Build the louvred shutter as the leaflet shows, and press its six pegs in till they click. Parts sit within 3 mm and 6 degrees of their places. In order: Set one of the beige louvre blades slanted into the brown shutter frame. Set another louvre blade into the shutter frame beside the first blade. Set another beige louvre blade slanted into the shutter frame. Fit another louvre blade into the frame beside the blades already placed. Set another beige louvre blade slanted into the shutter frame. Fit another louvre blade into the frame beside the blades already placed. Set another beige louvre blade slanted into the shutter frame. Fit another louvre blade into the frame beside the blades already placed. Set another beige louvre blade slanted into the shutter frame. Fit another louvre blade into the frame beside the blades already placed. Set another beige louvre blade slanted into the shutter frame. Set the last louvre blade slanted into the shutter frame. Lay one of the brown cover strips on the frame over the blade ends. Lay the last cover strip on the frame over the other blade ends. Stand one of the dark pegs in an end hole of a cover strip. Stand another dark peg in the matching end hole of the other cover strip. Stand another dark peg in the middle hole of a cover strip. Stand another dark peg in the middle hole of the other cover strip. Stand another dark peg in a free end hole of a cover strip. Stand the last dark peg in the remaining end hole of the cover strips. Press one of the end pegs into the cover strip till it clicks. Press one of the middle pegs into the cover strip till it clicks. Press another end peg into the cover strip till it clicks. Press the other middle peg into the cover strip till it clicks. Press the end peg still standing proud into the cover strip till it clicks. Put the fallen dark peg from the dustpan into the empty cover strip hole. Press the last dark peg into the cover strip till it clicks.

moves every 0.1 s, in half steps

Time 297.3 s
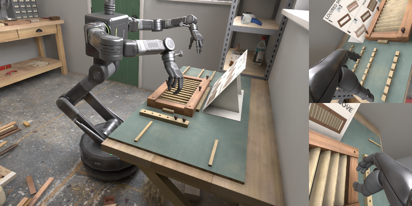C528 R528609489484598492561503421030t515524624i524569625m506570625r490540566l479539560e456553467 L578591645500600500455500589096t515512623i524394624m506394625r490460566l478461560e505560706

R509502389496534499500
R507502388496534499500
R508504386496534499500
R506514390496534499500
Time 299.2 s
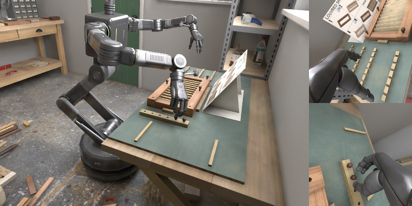C528 R531620456483598495529500404026t515526624i524567625m506568625r490540566l479539560e455557467 L578591645500600500455500589096t515512623i524394624m506394625r490460566l478461560e505560706

R498530499i500496500m500496500
R498528499t500503500i500495500m500495500
R498516499t500503500
Ri499495500m500495500
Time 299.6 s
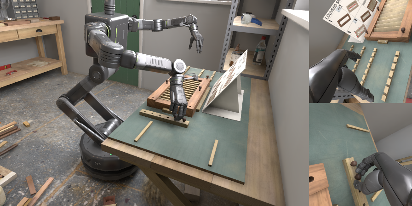C528 R531625455482598495528500404018t516529624i524562625m506563625r490540566l479539560e455560467 L578591645500600500455500589096t515512623i524394624m506394625r490460566l478461560e505560706

Rt499503500i499495500m501495500
Rt499503500i500495500m501495500
Rt500503500i500495500m500495500
Rt500499500i500495500m500497500
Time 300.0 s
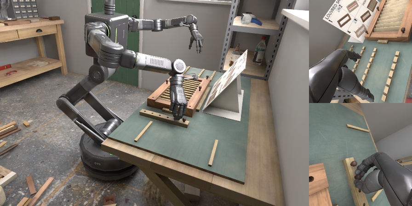C528 R531625455483598495528500404010t515531624i524557626m506557626r490540566l479539560e455560467 L578591645500600500455500589096t515512623i524394624m506394625r490460566l478461560e505560706

Rt500502499i500499499m500499499
Rt501507498i499498498m500498498r500500499l500500498
R497498501t501511497m499497498r500500497l501500497
R497494501t501507498m499498499
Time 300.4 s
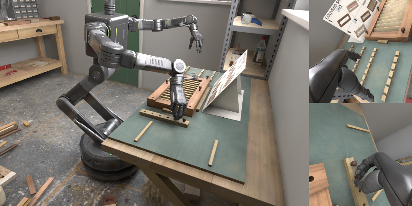C528 R531625455483598495529500404008t515533623i524556625m506557625r490540564l479539558e455560467 L578591645500600500455500589096t515512623i524394624m506394625r490460566l478461560e505560706

R497474501t500504499r500500497l501500497
R499448502500498500500m500497499r500500497
R504426506500494500500l500500498
R510418514499488497500t499504499i500498500r500501498l500501498
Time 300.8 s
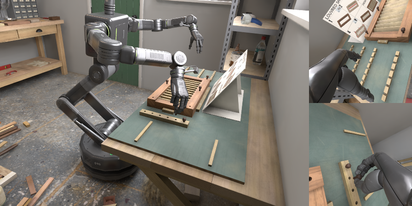C528 R531614456483598494531500405008t516533624i523556625m506558625r491540561l479539555e454556467 L578591645500600500455500589096t515512623i524394624m506394625r490460566l478461560e505560706

R522438529499478497500
R531466540499468496500m500496498r499501498e508482503
R537486547499464496500l500501499
R535494546498464495500t500505499r499501498
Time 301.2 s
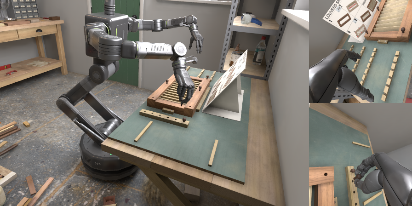C528 R538607464487599490551498414008t515533624i524556625m506557625r490541559l479541553e455552467 L578591645499600500455500589096t515512623i524394624m506394625r490460566l478461560e505560706

R535496546498464495500m500497499l500501499
R534498548498462495500r500501499
R535498546499464496500r500501499l500500499
R532502543499466496500l500500499
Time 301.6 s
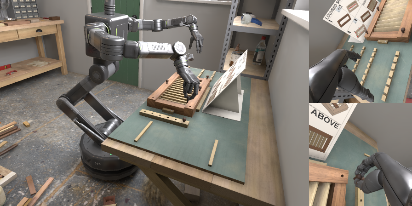C528 R546607474493599486572495431008t515533624i524556625m506557625r490542557l478541552e457553468 L578591645500600500455500589096t515512623i524394624m506394625r490460566l478461560e505560706

R523512531499474496500
R514520520499482496500t499506498i499497499m500496498r500501499
R506516508
hold
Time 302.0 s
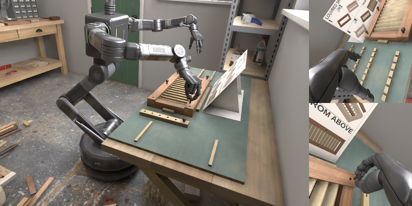C528 R549610477497599485579493439008t514533624i524556625m506557625r490543557l478541552e458554468 L578591645500600500455500589096t515512623i524394624m506394625r490460566l478461560e505560706

Rl500501499
hold
hold
R498502499503500497500
R497506497506500494500
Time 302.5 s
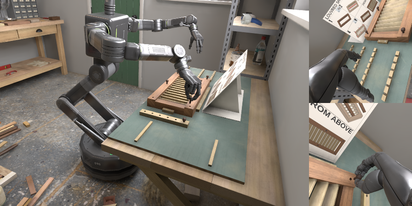C528 R549611477498599486579493439008t514533624i524555625m506557625r490543556l478542551e458555468 L578591645500600500455500589096t515512623i524394624m506394625r490460566l478461560e505560706

R497508497509500493500
R497510497511500491500
R496510499509500493500
R496508499506500494500
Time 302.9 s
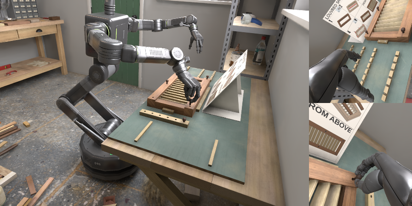C528 R549613477503600493578493438008t514533624i524555625m506557625r490543556l478542551e455556467 L578591645500600500455500589096t515512623i524394624m506394625r490460566l478461560e505560706

R498510499
R498512499
R500510500
R500504500
